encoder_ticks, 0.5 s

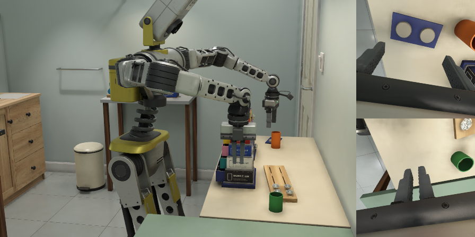R joints 96 48 -110 108 89 -73 -41, 421 -200 144, 0 1 -100, 98 19 0, 11. L joints 96 76 -122 71 101 -66 -10, 398 561 94, -1 0 -100, -5 -100 0, 101. Torso joints 466. Base. Camera 733 -1475 577, -37 90 -22, 93 37 -2
3137,2592,793,3276,3059,1217,1578,11,3136,2910,661,2854,3192,1298,1930,101,466,0,0,2048

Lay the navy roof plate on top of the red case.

3137,2591,793,3276,3059,1216,1578,11,3096,2890,660,2823,3211,1333,1912,101,466,0,0,2048
